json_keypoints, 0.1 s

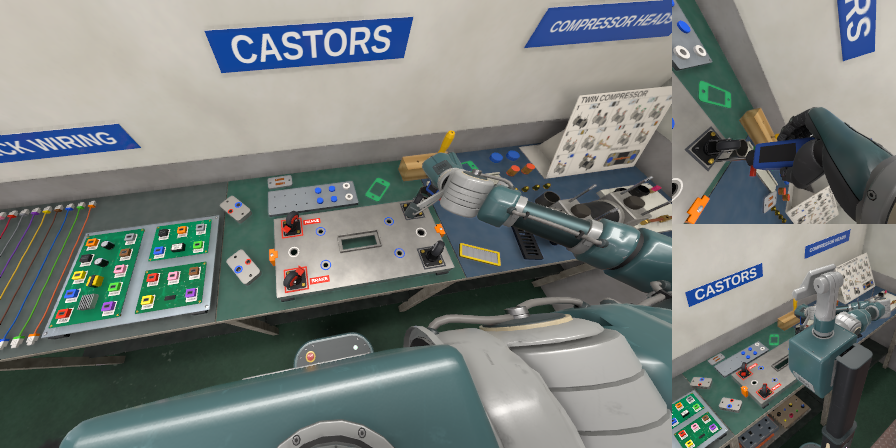R 489 -359 232, 26 -50 -83, 97 17 20, 33, tips -2 21 122, 22 66 124, 5 72 125, -10 78 122, -26 87 109. Base. Head -10 60. Camera 128 -8 717, 49 -9 -87, -17 -98 0
{"arm": {"points": [458.1, -299.7, 331.7, 463.2, -363.8, 227.0, 514.6, -354.8, 237.5], "thumb": [-2.3, 20.6, 121.8], "index": [21.9, 65.6, 124.1], "middle": [5.4, 72.0, 125.1], "ring": [-10.1, 78.5, 121.7], "little": [-26.2, 86.6, 109.3]}, "base": [0.0, 0.0, 0.000], "head": [-0.175, 1.046]}

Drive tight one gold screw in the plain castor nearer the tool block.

{"arm": {"points": [457.7, -299.0, 329.0, 469.9, -362.0, 225.8, 507.2, -355.4, 233.4], "thumb": [6.4, 62.6, 106.0], "index": [20.0, 48.4, 118.0], "middle": [4.6, 58.3, 120.6], "ring": [-10.7, 73.5, 120.8], "little": [-25.9, 83.0, 110.3]}, "head": [-0.173, 1.045]}
